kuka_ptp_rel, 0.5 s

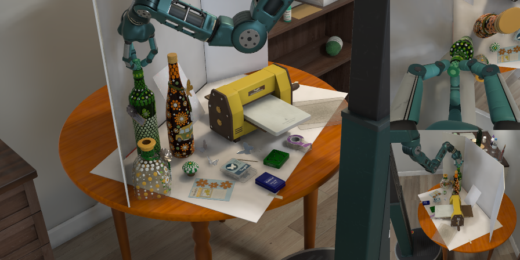R joints -51 30 90 -44 -87 -131, 481 328 338, 22 -3 -97, -96 15 -23, 18, tips 0 -19 153, 14 8 151, -15 9 152. Torso joints 840. Camera -858 1169 1074, 68 -52 -53, -64 -76 -8

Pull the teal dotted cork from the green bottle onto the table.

PTP_REL {A1 0.02, A2 -0.57, A3 -1.37, A4 -0.06, A5 1.40, A6 1.32}
GRIP(3.5)
SET_thumb({thumb_x 0.0, thumb_y 1.5, thumb_z -0.8})
SET_index({index_x -1.4, index_y -1.2, index_z -0.6})
SET_middle({middle_x 1.4, middle_y -1.2, middle_z -1.0})
